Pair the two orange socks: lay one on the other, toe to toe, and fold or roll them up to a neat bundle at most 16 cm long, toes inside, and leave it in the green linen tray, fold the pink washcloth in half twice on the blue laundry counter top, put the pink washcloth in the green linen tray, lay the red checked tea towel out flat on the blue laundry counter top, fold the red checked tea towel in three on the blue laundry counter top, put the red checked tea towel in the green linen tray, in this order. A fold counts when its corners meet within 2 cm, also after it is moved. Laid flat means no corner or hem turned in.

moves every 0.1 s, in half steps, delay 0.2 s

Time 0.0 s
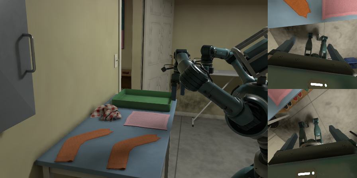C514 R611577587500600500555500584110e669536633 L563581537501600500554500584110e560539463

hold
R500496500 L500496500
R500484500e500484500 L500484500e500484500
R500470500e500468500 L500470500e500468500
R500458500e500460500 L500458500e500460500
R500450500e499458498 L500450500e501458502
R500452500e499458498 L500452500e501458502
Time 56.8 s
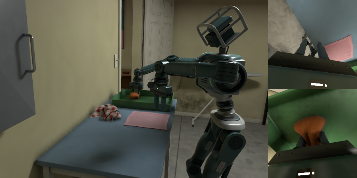C514 R510634714494600502597507476043e585555711 L538593522500600500442499582036e593535471

R500500500500500500535
hold
hold
hold
hold
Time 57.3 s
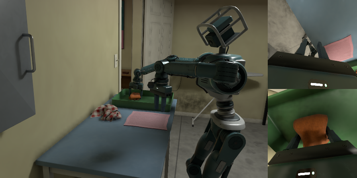C514 R510635714494600502597507476088e584555711 L538593522500600500442500582036e593535471

hold
R502476499
R504448498500500500503
R506422499
R509410495e520454512 L498500501
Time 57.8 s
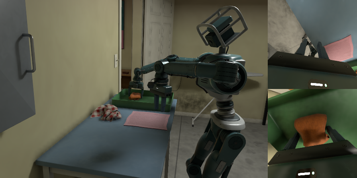C514 R510631714494600502597507476097e585554711 L538593522500600500442500582036e593535471

R507404483497500499500e517450507 L489504510500496500500
R507412465496500497488e510460502 L478508523502490499500
R502442436496500497500 L460514541503482496500
R498472411495500496482 L445520558504474495500
R495492399493498495500 L434524568504470495500
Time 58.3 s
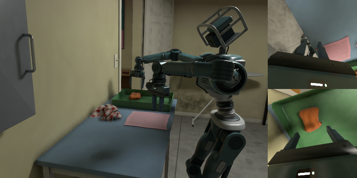C514 R512607708494600500597506476090e590542714 L534595526500600501438499578036e590533473

R496502396491498496488 L433524571504470495500
R497504395493498495500 L435524570504470495500e431496572
R496504396493500495488 L436524567504470495500e439502573
R496504396491500496500 L434524568504470495500e442510575
R497506395491498496488 L434524568504468495500
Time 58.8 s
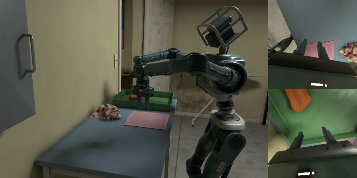C514 R511606680498600494597500477061e583540708 L516601544505600505418501558036e570531490

R497506395493498495500 L434524568503468494500
R496506396494500497491e462500452 L437526569503470494500
R493518400494500497500e462506450 L444534570503474494500
R493534409494498497500e465516451 L456544566503478496500
R492554423 L475556560502486499500
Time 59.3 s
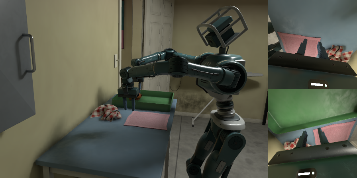C514 R510607651502599488597495477038e573540697 L499608563509599510405506532036e555537513

R490568438497500499500 L494564553500492500500
R491562457 L502556539
R492546472 L505542527
R495524487 L505520513
L502506504
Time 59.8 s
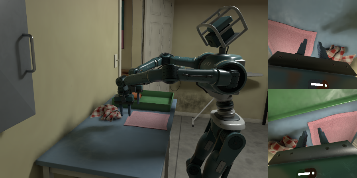C514 R508623633504599485597492478038e565548684 L495623578510599512403507523036e549548530

hold
hold
R497514499 L497514495
R495530498 L496528493
R494542497500498500500 L496540493
R495544498 L495544494500498500500
